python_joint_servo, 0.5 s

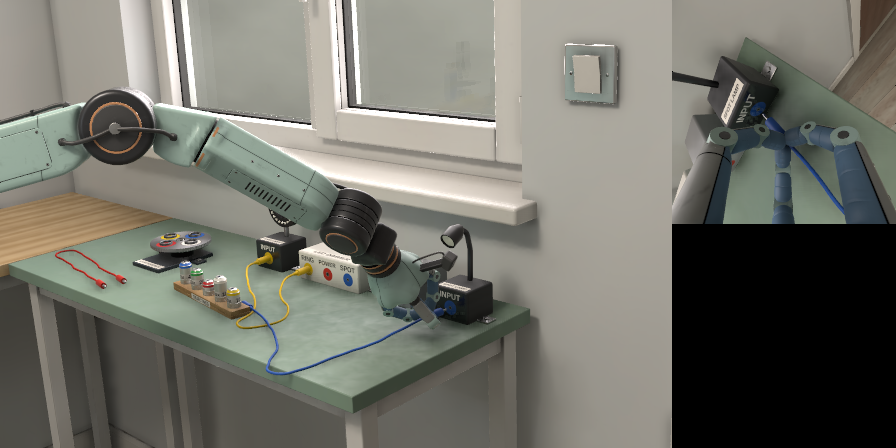R joints 33 62 54 -125 -35 -79, 693 -346 27, 64 7 -77, -76 -10 -64, 1, tips 0 -6 130, 9 4 133, -9 4 133. Torso joints 248. Base. Camera -295 -1435 601, 58 77 -27, 79 -61 -6
arm.servo_j([0.569, 1.091, 0.940, -2.183, -0.605, -1.377])
arm.gripper.move(0.001)
arm.move_thumb(0.000, -0.006, 0.130)
arm.move_index(0.009, 0.004, 0.133)
arm.move_middle(-0.009, 0.004, 0.133)
torso.move(0.248)
base.move(0.000, 0.000, 0.000)

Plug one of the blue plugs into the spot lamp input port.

arm.servo_j([0.562, 1.130, 0.863, -2.211, -0.628, -1.347])
arm.gripper.move(0.000)
arm.move_thumb(0.000, -0.002, 0.127)
arm.move_index(-0.004, -0.002, 0.123)
arm.move_middle(0.004, -0.002, 0.123)
